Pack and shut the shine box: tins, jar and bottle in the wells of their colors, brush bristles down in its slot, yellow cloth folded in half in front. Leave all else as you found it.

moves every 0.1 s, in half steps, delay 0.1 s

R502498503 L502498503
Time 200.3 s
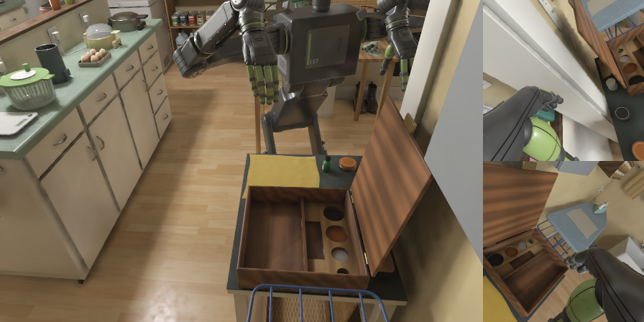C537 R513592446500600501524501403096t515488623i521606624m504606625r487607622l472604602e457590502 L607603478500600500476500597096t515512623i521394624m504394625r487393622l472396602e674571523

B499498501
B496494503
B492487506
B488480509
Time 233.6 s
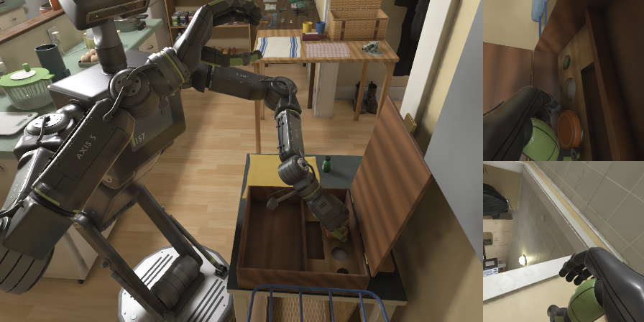C537 R506544393599512512500427568046t515516624i521577625m504577625r488578622l472580609e415593322 L559682404546586521459500591036t515488624i515418625m506455563r490457556l478459551e525616490

Lt500504500i500496500
hold
Lt500503500m500500501
Lm500501505r500503503l501502503
Rt500501500i500499500m500499500r500499500l500499500 Lm500502507r500502506l501502505
R512500504503502505500t500505500i500496500m500495500r500495500l500495500 L499484506m500501507r500501505l500501504
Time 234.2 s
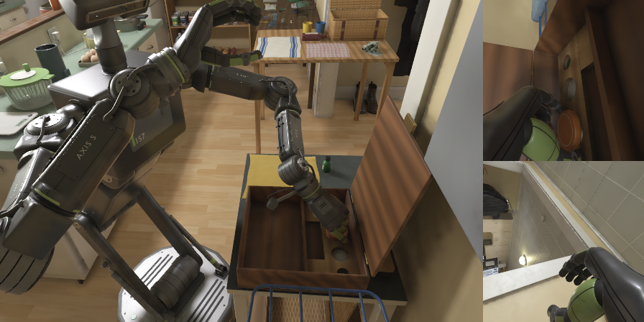C537 R506544393599512512500427568046t515516624i521577625m504577625r488578622l472580609e415593322 L559681404546586521459500591042t515493624i515415625m506456566r490459558l479460552e525616490

R534502503508504512500 L500462510t500499500m500500506r500500503l500500505
R559512505514506517500i500495500m500495500r500495500l500495500 L502444528498502504500r500500502
R579526506517508522500t499503500i500496500r500497500 L504436555497502507500i500502500m500500503r500500505l501501504
R591536508518510526500t500499500i500501500m499500500 L507440578498504508500t500497500i500505500m500500501r500500504l500500502
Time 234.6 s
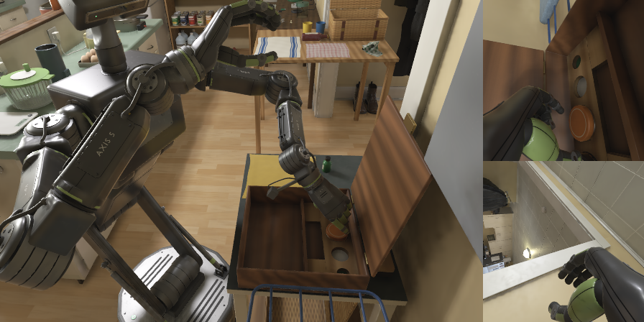C537 R515546393597521510510422562036t516521624i521572625m504572625r488572622l472574609e422594324 L559673408545587520460500592041t515492624i515415625m506457573r490460563l478461558e526613494

R591540508518512526500t500508499i500497499m500498499 L509446588498504508500t501492500i501509500m500500499r499500500l500500499
R589540507520512525500t500499500i500501500m500499500 L513456593497504509500t500499500i500499500m500500501r500500501l501500500e488464596
R590542504521512527500t500507499i500495500m500498500 L518466597497504509500t500501500i500497500m500500501l501500500e481464593
R590542504521512527500t500498501i500502501m500501501 L522478596498504508500l500500501
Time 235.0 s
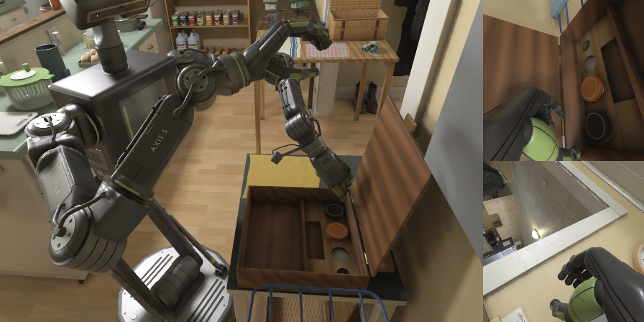C537 R535556394592539507531418549032t515524624i521571625m504570625r488571622l472573609e438597332 L561663427540590516463500593035t515488624i515419625m506457574r490460565l479461559e525605514

R590542504520510525500t500507500i500497500m500499500 L525488597498504508500
R589540502518510526500t500498501i500501500m500501500 L530496593496504508500i500499500
R588540501518512526500 L536502592496504508500
R589542502520512525500 L533506577497504507500
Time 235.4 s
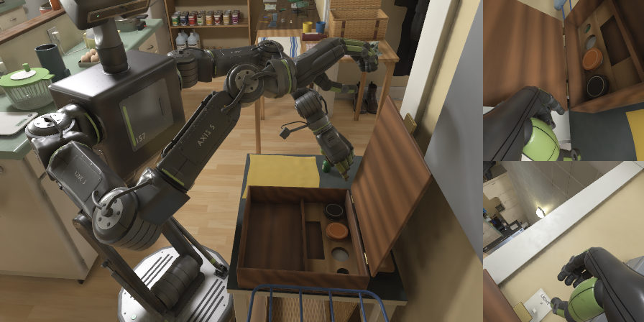C537 R556567395582556506551421534028t515526624i521570625m504570625r488571622l472573609e450598342 L568661447535593513466500594038t515490624i515416625m506457574r490460566l479461560e519600532

R588542501520510525500 L525510551501502504500
R585544500519510524500t500499500 L514508527
R579544499517510522500 L504502509501500502500
R558542499514508517500
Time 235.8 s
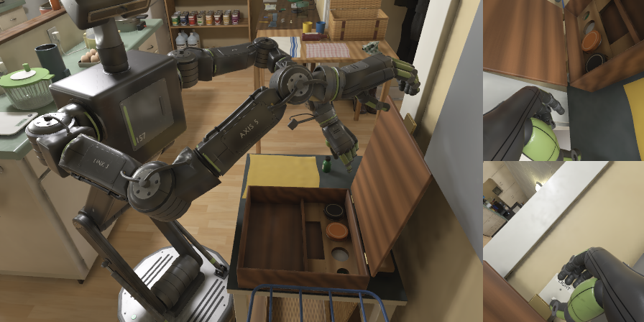C537 R575578396571570509568429518032t515524624i521570625m504571625r488571622l472573609e461595355 L573663457532594512467499594039t515490624i515416625m506457574r490460566l479461560e514600539

R533534499508506509500
R513534498504504502500
R498542497
R478542500500498500500
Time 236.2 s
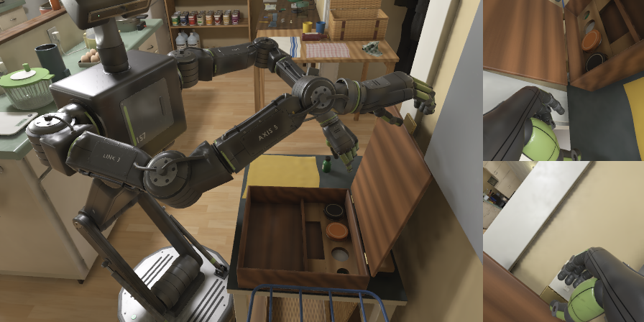C537 R582587396566574511573433511032t515523624i521570625m504571625r488571622l472573609e466595363 L573663458532594512467499594039t515490624i515416625m506457574r490460566l479461560e514599539

R462532502499496503500
R437516504499492503500e471522454
R412508507499488506500i500495500m500498500
R397494505499486506500m500499500
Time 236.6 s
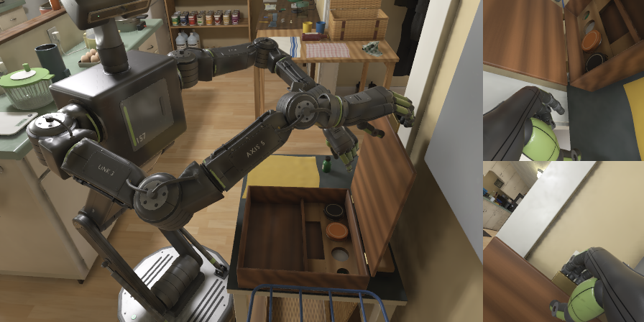C537 R572593397565575513574434515033t515523624i521571625m504571625r488571622l472573609e461602357 L573663457532594512467499594039t515490624i515416625m506457574r490460566l479461560e514600539

R392496508499486506500i500499500
R393506510497486507500
R396514511497484507500
R399524508497484507500
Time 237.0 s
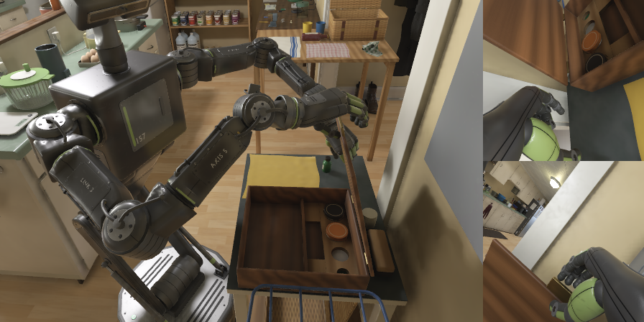C537 R549594400560578518575437523032t515523625i521570625m504570625r488571622l472573609e451607344 L573663457532594512467499594039t515490624i515416625m506457574r490460566l479461560e514600539

R402534506499484506500e442516457
R405542507499486506500
R408548507498486504500
R412556507498484501500 L501494484498502501500
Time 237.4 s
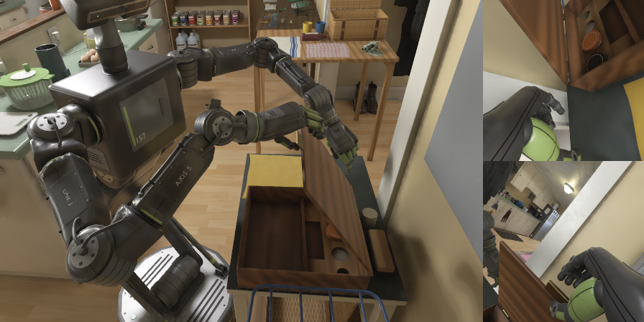C537 R529603402555580524574440531032t515522625i521570625m504570625r488571622l472573609e438612335 L573663457532594512467499594039t515490624i515416625m506457574r490460566l479461560e514600539

R417562506500484500500 L508488463498502504500
R423568504502486496500t499502500 L516486435497504507500e535492442
R429572503504486495500 L523492414497506509500e542498420
R443564502504488495500 L527496401495506511500
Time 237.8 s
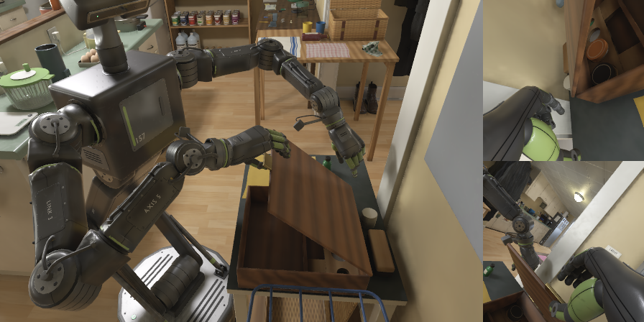C537 R511618403553579530569439539033t515522625i521570625m504570625r488571622l472573609e422621329 L576662447528595510470499595039t515490624i515416625m506457574r490460566l479461560e519599533

R458548502504492495500t499502499 L528502399496506512500
R474528501502494496500t499502499 L527506401495506511500
R488508501t499502499 L527512404495506511500
L520518426497504507500
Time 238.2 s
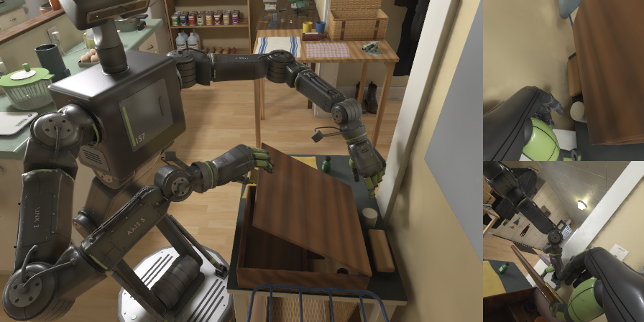C537 R504627404554577535565436541032t515523624i521570625m504570625r488571622l472573609e409626328 L582663425520598506474500597039t515490624i515416625m506457574r490460566l479461560e526602511

L511524456498502504500
R497498502t499502500 L505520482
L501506494
L498498501
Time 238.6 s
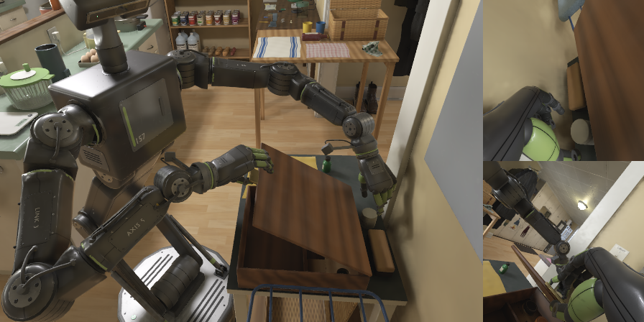C537 R504627404554577535565436541032t515523624i521570625m504570625r488571622l472573609e409626328 L584668416516599504476500597039t515490624i515416625m506457574r490460566l479461560e528606497

hold
Rt500503500
Rt501503500
hold
L497496499
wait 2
Rt500502499 L498502501t500499500i500502500
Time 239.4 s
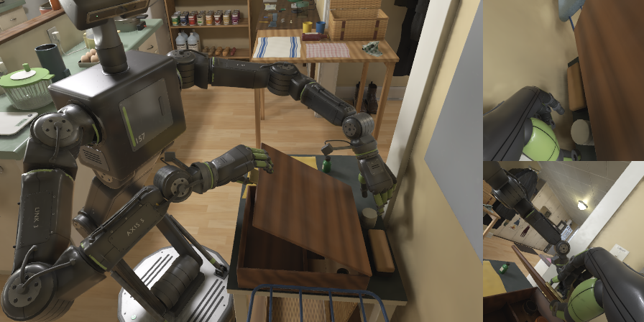C537 R504627404554577535565436541031t515524625i521570625m504570625r488571622l472573609e408626328 L584668416517599504476500597039t515490624i515416625m506457574r490460566l479461560e528606497

L498520501t500496500i500504500r500500499
L498540501t500492500i500508500m500500497r500500497l500500498
Rt500501500 L498546501t500499500i500500501m499500500r499500500l501500500
L496540501t500502500i500497500m500500501r500500501e497516488
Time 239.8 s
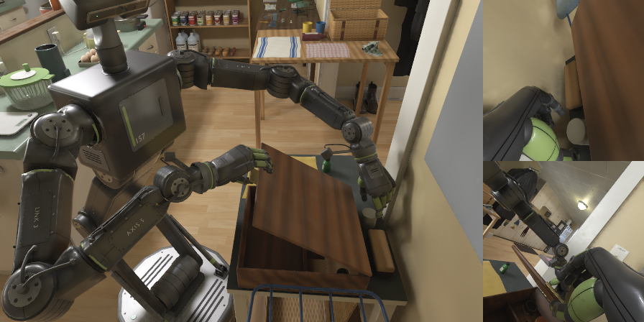C537 R504627404554577535565436541031t515524624i521570625m504570625r488571622l472573609e409626328 L585672416517599504475500597033t515487624i515420625m506457574r490460565l478461559e527609496

L497522502l500500501
hold
hold
Lt500494500i500505500
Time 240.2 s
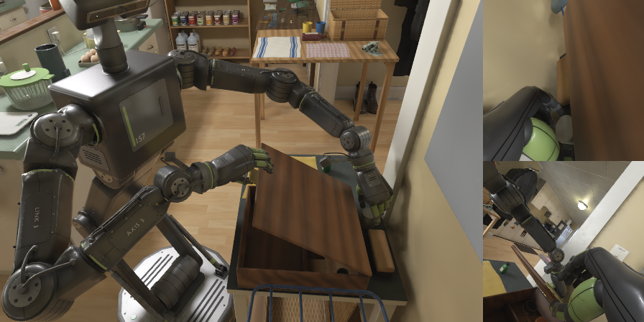C537 R504627404554577535565436541032t515523624i521570625m504570625r488571622l472573609e409626328 L584678416517599504476500597036t515488624i515418625m506457575r490460566l479461560e527611495

hold
Li500505500
Lt500496500i500505500
Lt500497500i500505500
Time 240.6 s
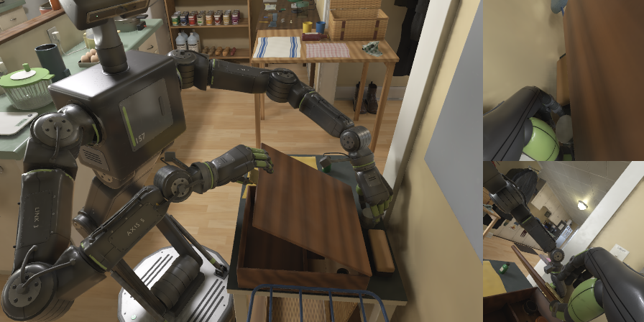C537 R504627404554577535565436541032t515523624i521570625m504570625r488571622l472573609e409626328 L584678416517599504476500597028t515483624i515423625m506457575r490460566l478461560e527611495

Lt500497500i500505500
Rt500503500 Lt500496500i500499500
Lt500499500i500501500
Lt500493499i501508499m500500498r500500499l500500499
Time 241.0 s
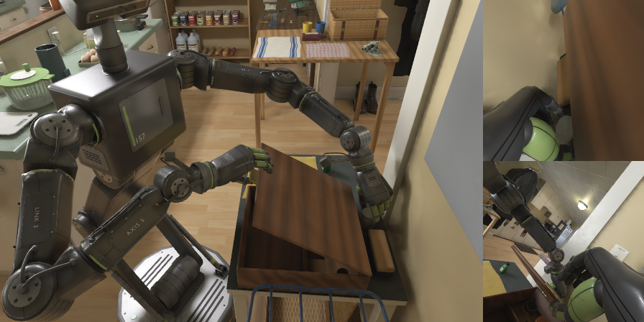C537 R504627404554577535565436541032t515523625i521570625m504570625r488571622l472573609e409626328 L584678416517599504476500597024t515480625i515425625m506457575r490460566l478461560e527611495

Rt500502499 Lt501488497i502516497m500500497r500500497l501500497
Lt501484496i502518496m500500497
Lm500500497r500500497l501499497
Lt501482496i501517496m500500497r500500497l501500497
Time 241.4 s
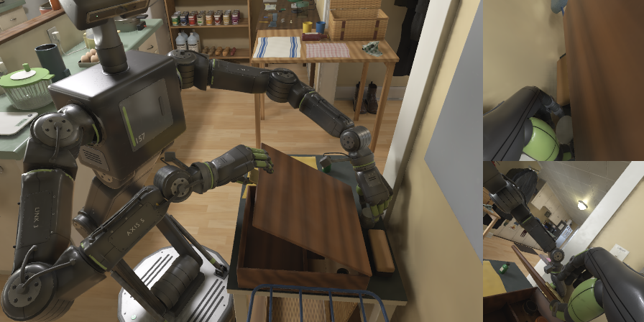C537 R504627404554577535565436541031t515524624i521570625m504570625r488571622l472573609e409626328 L584678416517599504476500597022t515479624i515428625m506457571r491460563l479461557e527611495

Li502517496m500500497l500500498
Lm500500497r499500497l500500498
Rt500502500 L498494501
L498476508500502500500m500500497r500499497l500499498
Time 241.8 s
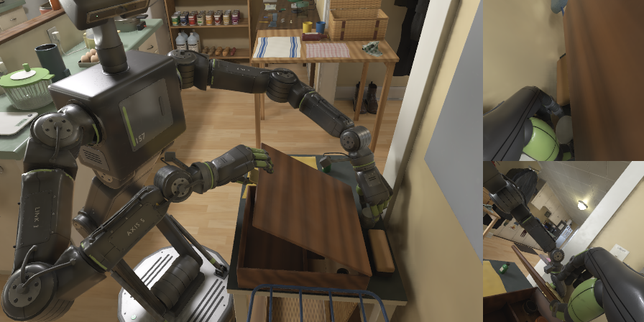C537 R504627404554577535565436541031t515524624i521570625m504570625r488571622l472573609e409626328 L584678416517599504476500597022t515479624i515428625m506456568r490460560l479460554e527611495

L496456522500504500500
L495452557500510500500m500500497r500499498l500499498
L493460589500516500500
L486468604499518498500
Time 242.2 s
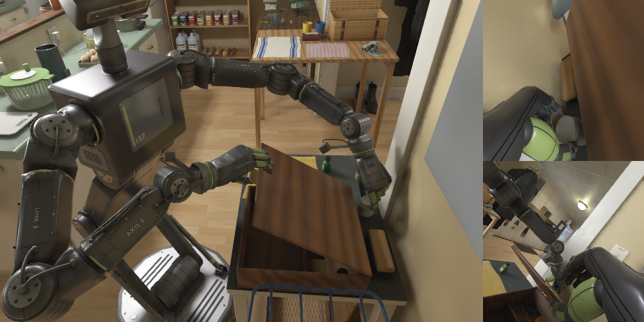C537 R504627404554577535565436541031t515524624i521570625m504570625r488571622l472573609e409626328 L584671425517598504481500598022t515479624i515428625m507456564r490459557l478459552e527608502

R501494502t500501500 L476472603500518500500t502483496m500499499r500499499l500499499
R514474500497504502500 L463472598500520500500e473484591
R532452497496508505500 L453474588500520500500e470482584
R553432495496510508500 L457482568501516502500
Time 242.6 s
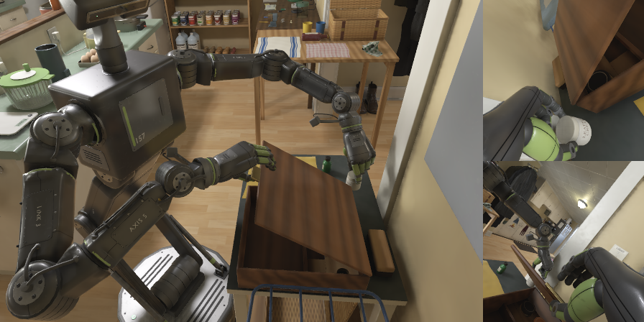C537 R506623404553578533566437541032t515523624i521570625m504570625r488571622l472573609e411625328 L578665446518598501495500600022t515479624i515428625m506456563r490458556l478458551e522605523

R566420494496514508500t499502500 L466490545501510502500
R575420492498514504500 L479496522
R579428492498514501500
R584434491501516497500
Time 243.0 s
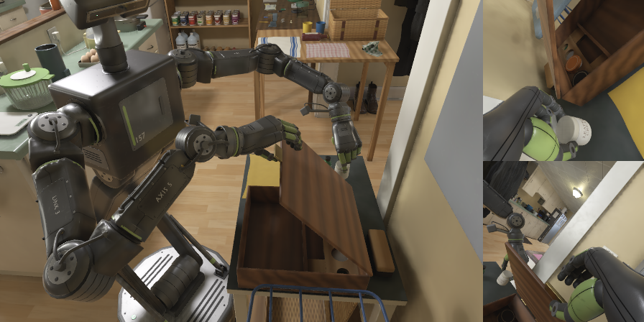C537 R522608402552581526573442536032t515523625i521570625m504570625r488571622l472573609e428617331 L572663455518598500501500600022t515479624i515428625m506455563r490458556l478458551e517604534

R588442491501516494500 L499496498500502500500
R593450490503514493500 L497496499
R597460489503514493500e559470540
R600470490503516493500
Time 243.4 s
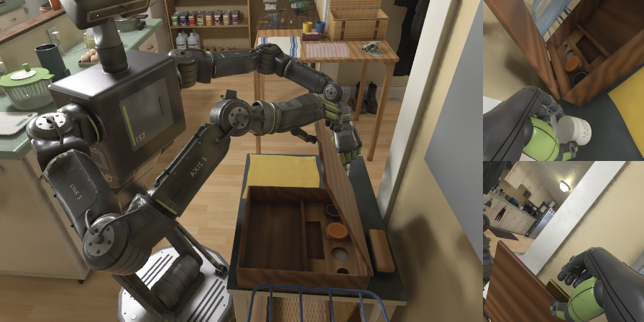C537 R543596400557579521575439527031t515524625i521570625m504570625r488571622l472573609e444609339 L573663455518598500502500600022t515479624i515428625m506455563r490458556l478458551e517604534

R600480490502516492500
R597488489502514492500
R590496490501514494500t500501499
R568500493501512494500t500500499
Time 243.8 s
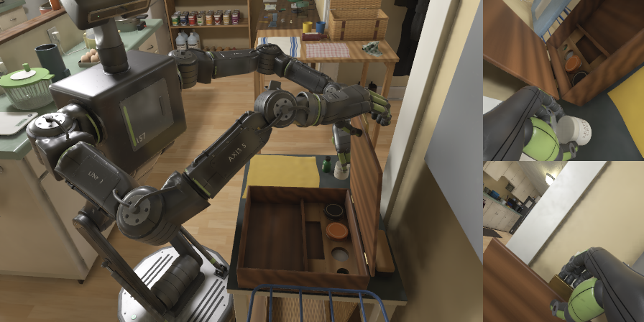C537 R565592398562577515575436518031t515524625i521570625m504570625r488571622l472573609e456604349 L573663455518598500502500600022t515479624i515428625m506455563r490458556l478458551e517604534

R547502494501508494500t500499500
R534502493499506496500
R530500494499506496500
R525488497501504497500
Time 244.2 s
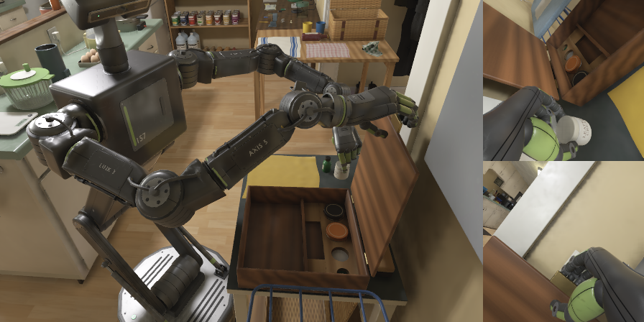C537 R577593397565575512574434514031t515524624i521570625m504570625r488571622l472573609e462602358 L573663455518598500502500600022t515479624i515428625m506455563r490458556l478458551e517604534

R521472498 L495494496
R513458498 L484480484500502500500
R507454500 L469464465500504500500
R501468497 L458456442500508500500
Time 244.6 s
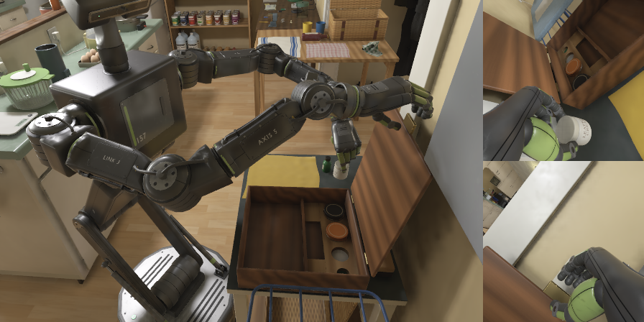C537 R582587396565575511574434513031t515524624i521570625m504570625r488571622l472573609e465597363 L571661452518598499503500600022t515479624i515428625m506455563r490458556l478458551e517603534

L453458421500512500500e523484460
L461472403500512500500
L472488395500512500500
L480502393500510500500
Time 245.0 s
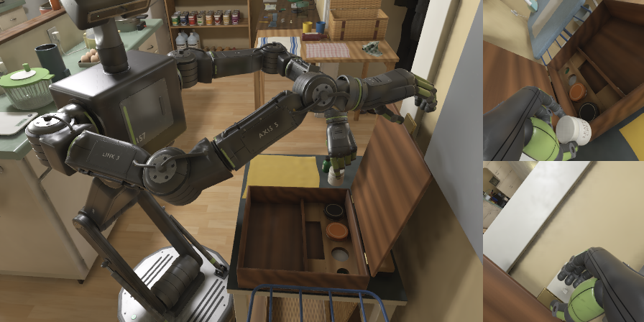C537 R582584396566575511574434513031t515524624i521570625m504570625r488571622l472573609e466594364 L562654434518598498511500599022t515479624i515428625m506455563r490458556l478458551e521600527

L484508395500510500500
L484514395500512500500
L485516394499510498500e513514399
L487518393499510498500e505512397
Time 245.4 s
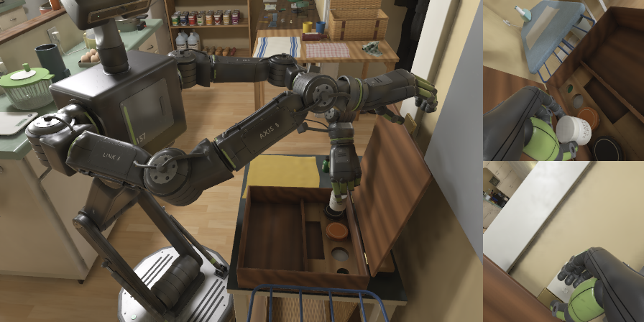C537 R582584396566575511574434513031t515524624i521570625m504570625r488571622l472573609e466594364 L559657411517599497520500598022t515479624i515428625m506455563r490458556l478458551e527603507

L488520397499510498500e498514395
R496498501 L488530411500510500500e489522403
L490536429500508500500e484524416
L493540458
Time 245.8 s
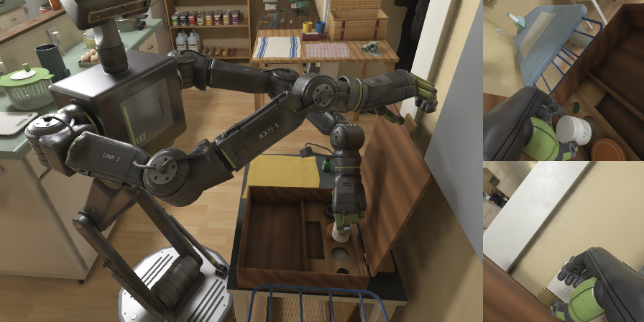C537 R582584396566575511574434513031t515524624i521570625m504570625r488571622l472573609e466594364 L557663390516599496527500596022t515479624i515428625m506455563r490458556l478458551e527606485

L495538486
L498522501
hold
L498496501499500498500t503483497r499499499
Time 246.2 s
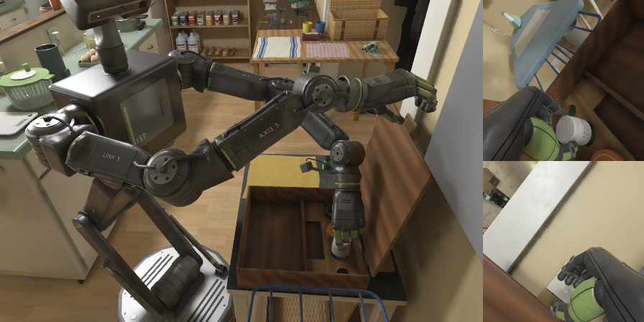C537 R582584396566575511574434513031t515524624i521570625m504570625r488571622l472573609e466594364 L557670387516599495528500596022t515479624i515428625m506455563r490458556l478458551e525611478

hold
hold
hold
R496498498
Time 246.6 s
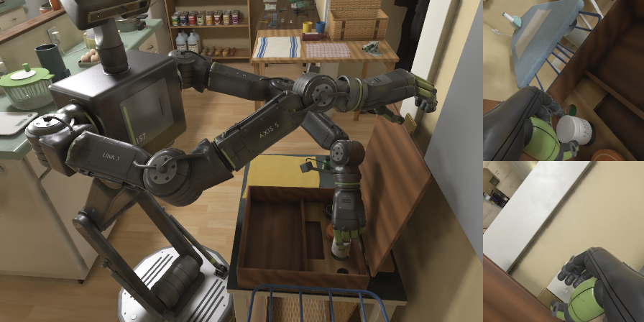C537 R582584396566575511574433513031t515524624i521570625m504570625r488571622l472573609e466594364 L557670387517598495528500596022t517479624i515428625m506455563r490457556l478458551e525611478

R495498496 L494496499
hold
Lt500483496
hold
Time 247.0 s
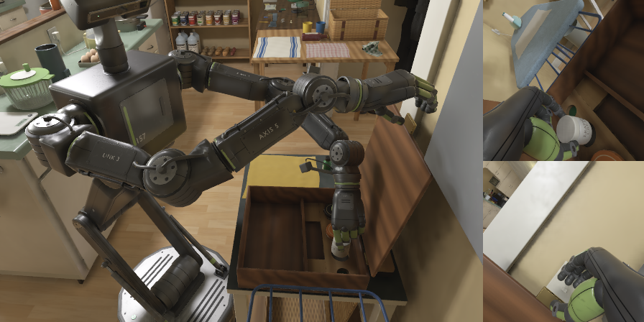C537 R582584396566575511574433513031t515524624i521570625m504570625r488571622l472573609e466594364 L557670386517598495528500596022t517479624i515428625m506455563r490457556l478458551e525611478

hold
L498500501
L501504502
L501506502
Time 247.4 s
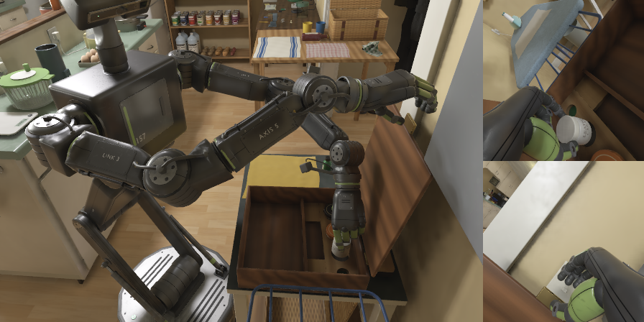C537 R582584396566575511574433513031t515524624i521570625m504570625r488571622l472573609e466594364 L557671386517598495528500596022t516479624i515428625m506455563r490457556l478458551e525611478

L500508500
L500508500
L497506499
L496504501
